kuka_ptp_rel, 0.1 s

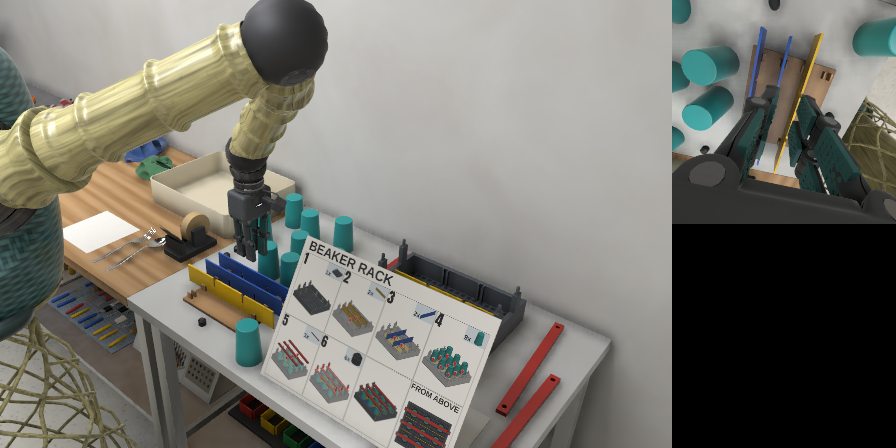R joints 129 38 33 132 -84 -49 -27, 537 -186 168, 0 0 -100, -97 -22 0, 22. Torso joints 774. Camera -37 -1252 926, 52 69 -50, 80 -59 2

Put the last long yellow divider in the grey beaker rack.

PTP_REL {A1 -1.74, A2 -1.46, A3 0.09, A4 0.75, A5 -2.78, A6 1.11, A7 3.43}
